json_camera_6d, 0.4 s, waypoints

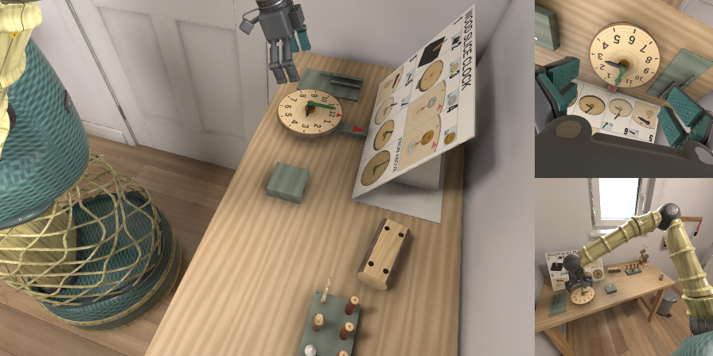R 64 -261 824, 35 64 69, 27 -77 58, 112. Base. Camera 687, -3 -59 -81
{"arm": {"position": [0.064, -0.261, 0.824], "rotation": [-0.898, 0.019, 0.439, 0.266, -0.772, 0.578], "gripper": 0.112}, "base": [0.000, 0.000, 0.000]}

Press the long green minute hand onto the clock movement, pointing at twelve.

{"arm": {"position": [0.045, -0.280, 0.810], "rotation": [-0.837, 0.114, 0.535, 0.270, -0.765, 0.585], "gripper": 0.112}, "base": [0.000, 0.000, 0.000]}
